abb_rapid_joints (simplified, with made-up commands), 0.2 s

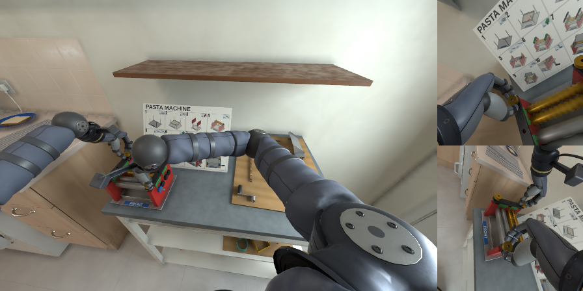R joints 76 26 -72 116 48 -93 68, 505 -16 141, 0 1 -100, 98 22 0, 18, tips 14 29 124, 24 62 125, 6 62 125, -10 42 57, -22 41 52. L joints 85 14 -76 57 76 -61 4, 711 24 140, -1 0 -100, -79 61 1, 19, tips 16 -29 124, 24 -64 125, 6 -62 125, -10 -41 57, -22 -41 51. Torso joints 683. Base. Head -33 39. Camera 123 -47 546, 65 -43 -63, -55 -84 0
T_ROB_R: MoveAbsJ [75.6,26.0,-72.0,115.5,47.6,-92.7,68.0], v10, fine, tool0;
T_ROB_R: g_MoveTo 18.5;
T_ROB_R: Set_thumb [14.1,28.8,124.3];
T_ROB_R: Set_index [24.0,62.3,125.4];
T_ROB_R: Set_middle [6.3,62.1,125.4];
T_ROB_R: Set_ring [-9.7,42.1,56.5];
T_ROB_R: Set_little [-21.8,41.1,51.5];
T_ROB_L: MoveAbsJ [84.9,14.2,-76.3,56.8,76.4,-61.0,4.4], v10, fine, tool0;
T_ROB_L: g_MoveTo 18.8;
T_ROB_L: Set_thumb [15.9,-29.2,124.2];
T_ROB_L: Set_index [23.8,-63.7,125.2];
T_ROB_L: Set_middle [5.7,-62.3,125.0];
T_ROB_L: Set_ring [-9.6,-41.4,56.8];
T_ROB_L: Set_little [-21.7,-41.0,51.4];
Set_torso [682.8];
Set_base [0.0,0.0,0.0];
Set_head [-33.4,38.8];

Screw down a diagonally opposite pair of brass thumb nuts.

T_ROB_R: MoveAbsJ [75.9,24.4,-72.4,115.1,46.4,-96.4,72.1], v40, fine, tool0;
T_ROB_R: g_MoveTo 20.7;
T_ROB_R: Set_thumb [14.0,27.2,124.3];
T_ROB_R: Set_index [23.9,64.3,125.5];
T_ROB_R: Set_middle [6.3,63.6,125.5];
T_ROB_R: Set_ring [-9.4,41.3,57.3];
T_ROB_R: Set_little [-21.7,39.9,52.3];
T_ROB_L: MoveAbsJ [84.4,13.9,-74.9,55.4,78.9,-61.2,-2.2], v30, fine, tool0;
T_ROB_L: g_MoveTo 21.0;
T_ROB_L: Set_thumb [16.0,-27.6,124.3];
T_ROB_L: Set_index [23.8,-65.6,125.2];
T_ROB_L: Set_middle [5.7,-63.9,125.1];
T_ROB_L: Set_ring [-9.6,-40.7,58.0];
T_ROB_L: Set_little [-21.1,-40.2,51.7];
Set_head [-33.2,38.8];
